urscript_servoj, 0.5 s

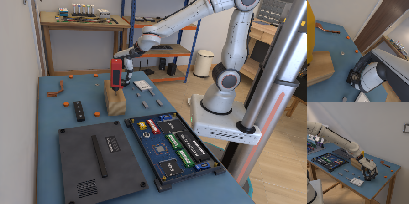R joints -6 -1 127 -52 34 60, 576 -3 831, 0 0 -100, 88 -47 0, 32, tips 20 37 177, 34 87 178, 9 93 179, -14 58 83, -30 58 75. Torso joints 355. Base. Camera 361 1015 1345, 3 -85 -52, -99 -11 13
servoj([-0.1035, -0.0182, 2.2140, -0.9154, 0.5871, 1.0399])
rq_move(194)
set_thumb([0.020, 0.037, 0.177])
set_index([0.034, 0.087, 0.178])
set_middle([0.009, 0.093, 0.179])
set_ring([-0.014, 0.058, 0.083])
set_little([-0.030, 0.058, 0.075])
set_torso([0.355])
set_base([0.000, 0.000, 0.0000])

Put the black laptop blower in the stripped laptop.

servoj([-0.3804, -0.2042, 2.3005, -0.9783, 0.8600, 1.1314])
rq_move(221)
set_thumb([0.024, 0.064, 0.170])
set_index([0.032, 0.075, 0.175])
set_middle([0.008, 0.080, 0.174])
set_ring([-0.015, 0.061, 0.080])
set_little([-0.030, 0.059, 0.073])
set_base([0.000, 0.000, -0.0001])
